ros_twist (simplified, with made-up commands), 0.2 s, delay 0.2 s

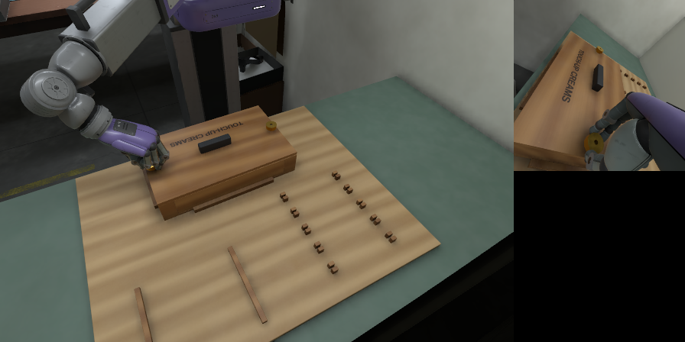R 528 -359 897, 0 0 -100, 35 94 0, 19, tips 14 30 122, 24 65 123, 6 64 123, -8 30 74, -17 31 66. Base. Camera 1038 -351 1384, -59 30 -75, 46 89 0

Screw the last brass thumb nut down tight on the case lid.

twist: {linear: {x: 0.001, y: 0.003, z: 0.000}, angular: {x: -0.01, y: -0.01, z: -2.03}}
gripper: {position: 0.004}
thumb: {thumb_x: 0.007, thumb_y: 0.001, thumb_z: 0.000}
index: {index_x: 0.000, index_y: 0.000, index_z: 0.000}
middle: {middle_x: 0.000, middle_y: 0.000, middle_z: 0.000}
ring: {ring_x: 0.000, ring_y: -0.004, ring_z: -0.012}
little: {little_x: 0.001, little_y: -0.002, little_z: -0.008}
cmd_vel: {linear: {x: 0.000, y: 0.000}, angular: {z: 0.00}}
